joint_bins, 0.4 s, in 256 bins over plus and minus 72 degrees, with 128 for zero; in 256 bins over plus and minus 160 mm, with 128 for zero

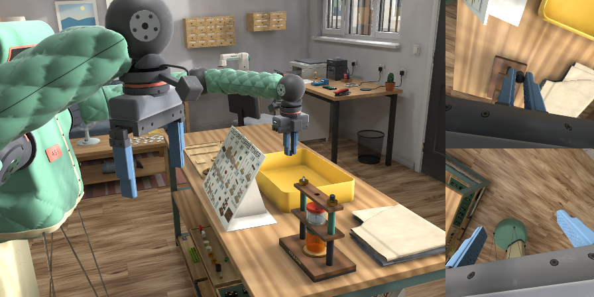R joints 147 81 -118 101 -76 116 -134, 587 -654 520, 0 0 -100, -43 -90 0, 110. L joints 96 28 -90 83 -85 93 -11, 887 75 290, 0 0 -100, 91 41 0, 14. Torso joints 648. Base. Camera 707 -1216 742, -3 95 -32, 100 2 -5

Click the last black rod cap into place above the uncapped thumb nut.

128 128 128 128 128 128 128 255 127 113 128 114 127 128 126 0 128 128 128 128
